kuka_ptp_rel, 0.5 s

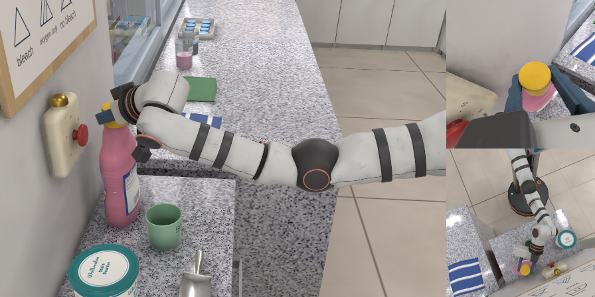R joints 65 4 42 -34 -59 40, 703 -356 252, 68 -54 -50, -62 -79 0, 48. Torso joints 838. Camera 447 463 684, 2 -86 -51, -100 -4 3

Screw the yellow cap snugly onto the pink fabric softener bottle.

PTP_REL {A1 3.82, A2 -0.17, A3 -8.90, A4 -4.61, A5 2.07, A6 7.19}
GRIP(39.3)
